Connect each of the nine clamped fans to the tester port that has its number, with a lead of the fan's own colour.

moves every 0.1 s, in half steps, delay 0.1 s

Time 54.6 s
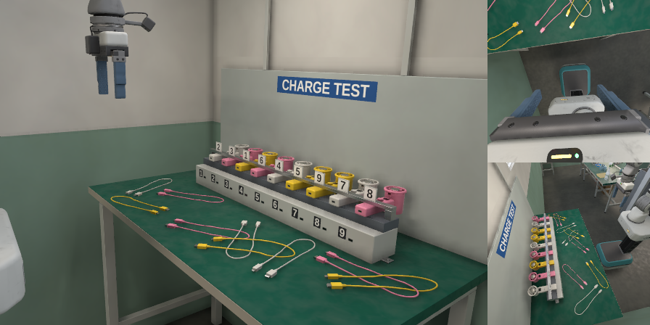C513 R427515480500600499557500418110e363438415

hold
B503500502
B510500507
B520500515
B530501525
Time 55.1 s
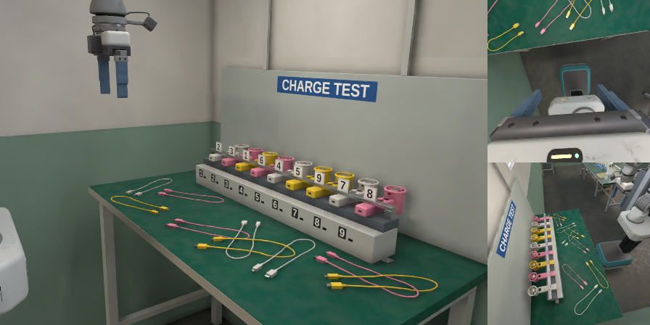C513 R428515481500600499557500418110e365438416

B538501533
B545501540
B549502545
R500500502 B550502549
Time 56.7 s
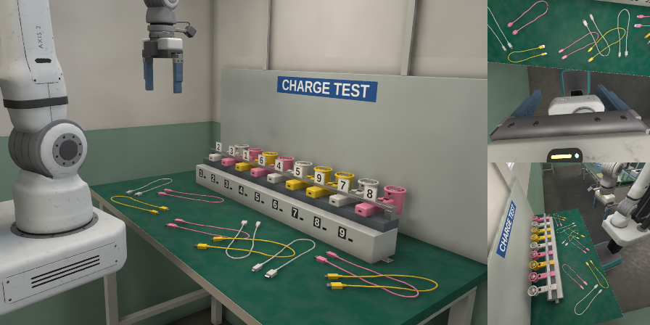C513 R447515524500600499574500433110e399438446

R499508508500494500460 B500500500
R497520520500488500460
R493534535502478498460
R489544547502470498460
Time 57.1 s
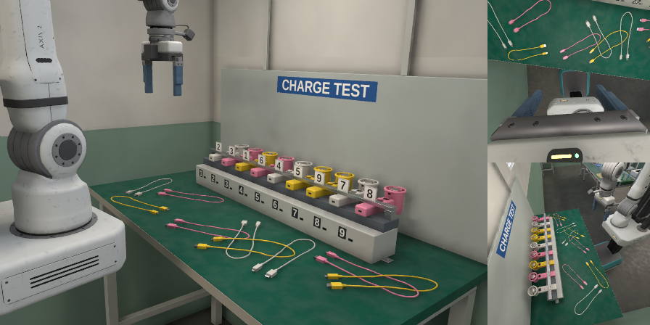C513 R446518526500600499578500437102e400437447

R488558559502462498460
R486568571504456499460
R485574579507450497460
R484576581507448497460
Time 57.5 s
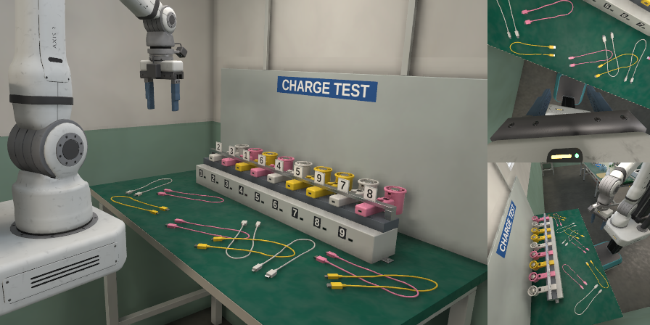C513 R444529537501600501591500458071e406437457

R484578581506448499500
R484578581506448501500
R484578581506448501500
R482578580506448499500
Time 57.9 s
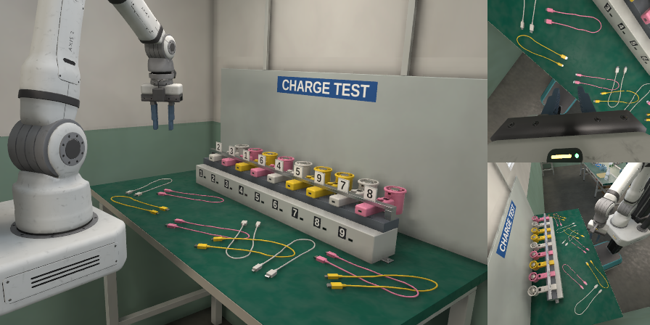C513 R440547555500600505600500499031e412440475

R482578580506448499500
R484578581506448501500
R486576581506448503500
R484576583506448503500
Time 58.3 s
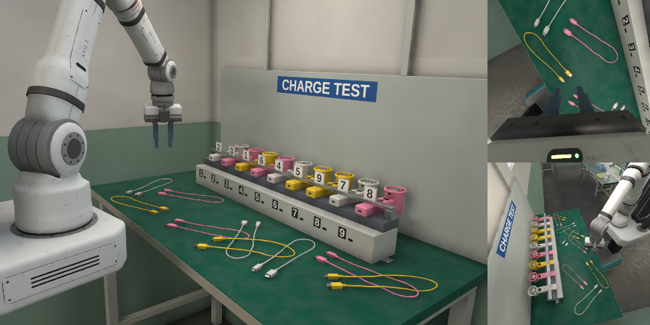C513 R437563572497600508594500535031e416447494

R484578581506448503500
R484578581506448503500
R484578581506448503500
R484576581506450503500
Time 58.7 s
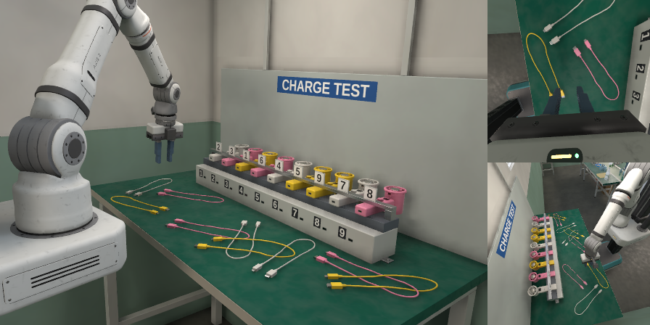C513 R434578586492599509577501564031e420459513

R485574579506452503500
R486570573504454503500
R488562559504458503500
R491550545504466503500
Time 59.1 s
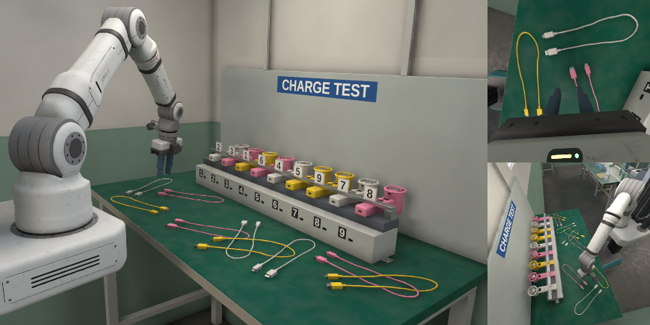C513 R430595604486599507547500588031e422475529

R497538524502478502500
R499526508502486502500
R500514500
R500504500500498500500
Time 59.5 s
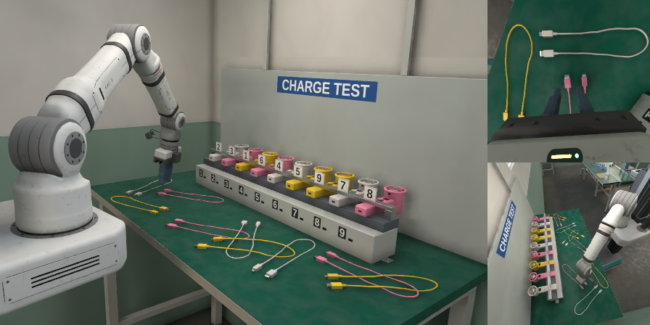C513 R429603609483598506533500595031e423485536

hold
R500500500
hold
R498512500
R494526501
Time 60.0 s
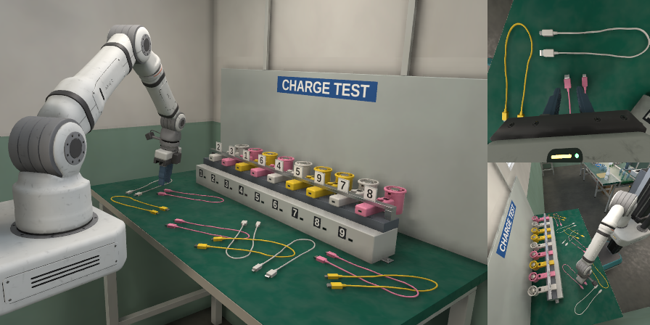C513 R429603609483598505532500595031e423485536

R492540501500498500500
R492544501
R494540499
R498528500
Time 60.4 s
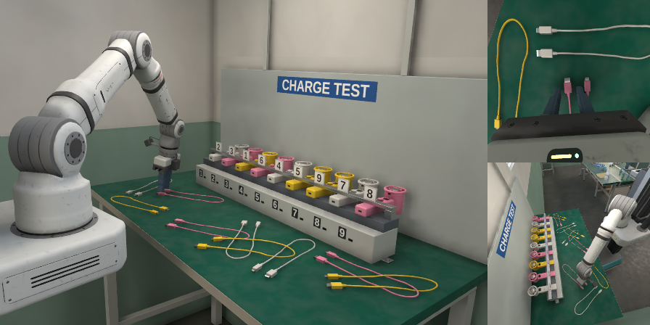C513 R428610609483598505532500595031e423489539

R500514500
R500504500
R500504500500500500469
hold
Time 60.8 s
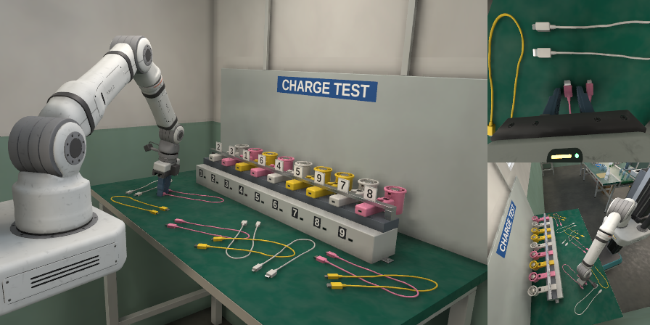C513 R428614609483598505532500595031e423492540

hold
hold
hold
hold
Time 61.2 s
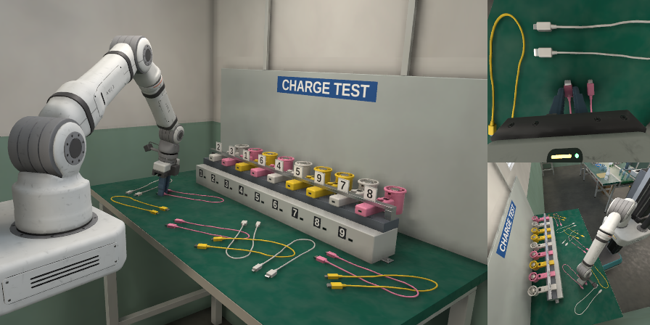C513 R428614608483598505532501595015e423492540

hold
hold
R500492502502504500500
R500478502502512500500
R504460499500522500500
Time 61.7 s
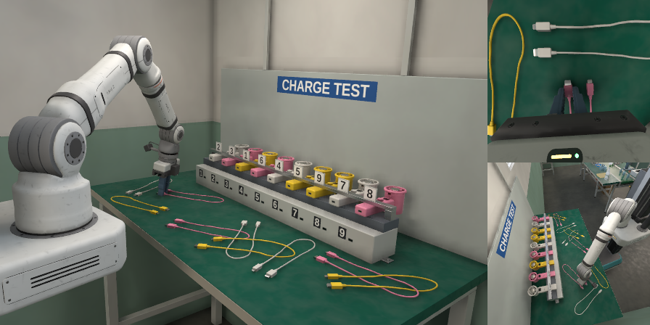C513 R428614609483598505533500595015e423491540

R511452495500532500500
R528462490500544500500
R545480484500554500500
R557494482498560500500
